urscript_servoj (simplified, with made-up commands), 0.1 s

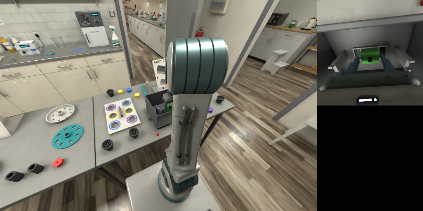R joints 5 7 -23 125 10 41 -34, 423 -171 916, 15 -1 -99, 1 100 -1, 65. Torso joints 417. Base. Camera -3 115 1431, 64 -30 -71, -42 -91 0
servoj([0.0896, 0.1308, -0.4084, 2.1732, 0.1703, 0.7206, -0.6013])
rq_move(104)
set_torso([0.417])
set_base([0.000, 0.000, 0.0000])

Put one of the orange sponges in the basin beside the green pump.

servoj([0.0719, 0.0750, -0.4285, 2.1030, 0.0985, 0.8472, -0.4472])
rq_move(111)
set_base([0.000, 0.000, -0.0001])
